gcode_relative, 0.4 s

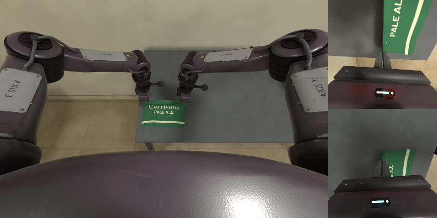R 512 -109 81, 0 0 -100, -100 2 0, 2. L 519 100 81, 0 0 -100, -100 3 0, 2. Base. Head 0 62. Camera 122 0 729, 47 0 -89, 0 -100 0

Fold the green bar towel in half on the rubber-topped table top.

T1 G91 G1 X27.3 Y-0.6 Z-25.4 A0.0 B0.0 C0.0 S0.3
T2 G91 G1 X28.0 Y-1.0 Z-25.7 A0.0 B0.0 C0.0 S0.5
